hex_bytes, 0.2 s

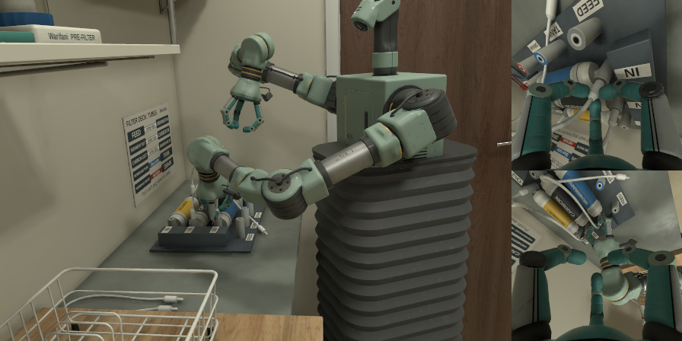R -68 220 1243, -31 95 -9, 23 -1 -97, 33, tips 0 -24 133, 21 12 133, -21 12 132. L -144 462 1206, 2 90 43, -5 43 -90, 15, tips 0 12 129, 14 -12 133, -13 -10 133. Base. Camera 552, -2 27 96, 100 6 0

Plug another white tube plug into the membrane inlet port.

800800800800800800C45800800800800800800800800800800800800800800800C5C80086B8298607EA8007B67DE800800800800
